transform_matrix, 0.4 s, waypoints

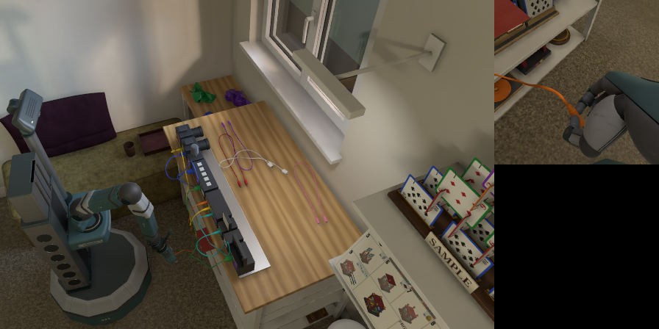R 435 -149 408, 18 46 -87, 28 -87 -40, 0, tips 19 37 106, 19 56 108, 7 45 63. Base. Camera 457 -1234 2351, 21 63 -75, 96 -28 4
matrix: 0.944 0.278 0.178 0.435 0.170 -0.871 0.461 -0.149 0.283 -0.405 -0.870 0.408; gripper: 0.000; thumb: 0.019 0.037 0.106; index: 0.019 0.056 0.108; middle: 0.007 0.045 0.063
base: 0.000 0.000 0.000

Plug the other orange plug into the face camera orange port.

matrix: 0.944 0.278 0.178 0.435 0.170 -0.870 0.462 -0.149 0.283 -0.406 -0.869 0.503; thumb: 0.020 0.051 0.099; index: 0.022 0.042 0.098
